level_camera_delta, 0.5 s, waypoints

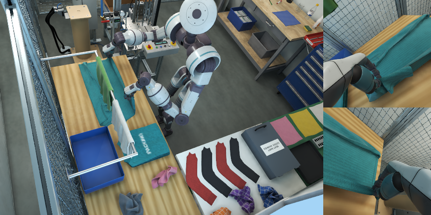R -186 1594 1567, 11 97 22, -98 14 -14, 0, tips 21 48 154, 30 62 155, 5 61 154. L 39 1549 1101, 11 99 3, 93 -11 34, 0, tips 23 -53 151, 32 -71 155, 6 -64 152. Base. Camera 1669, 16 82 55, 98 -19 0

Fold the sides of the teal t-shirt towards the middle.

R485494495504502498500t505536484i498477489m502491495 L472486487501499498500t502477489i497521491m500504498 B500500500
